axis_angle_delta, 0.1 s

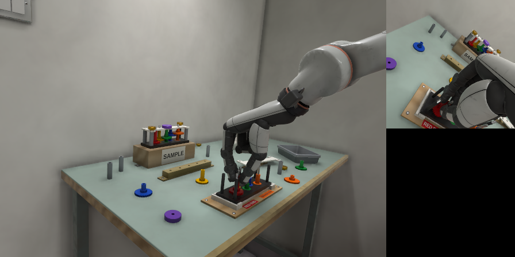R 423 312 873, 9 2 -100, 78 62 8, 2, tips 22 53 177, 34 76 178, 9 78 178, -14 58 86, -31 57 78. Base. Camera -83 515 1065, 97 -16 -17, -15 -99 7

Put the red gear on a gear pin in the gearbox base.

position: 0.0 0.0 0.0; rotation: -0.21 0.96 -0.17 0.1; gripper: 1.1; thumb: 0.0 -0.6 0.0; index: 0.0 0.8 0.1; middle: 0.0 0.7 0.0; ring: 0.0 0.0 0.1; little: 0.1 0.0 0.1
base: 0.0 0.0 0.0
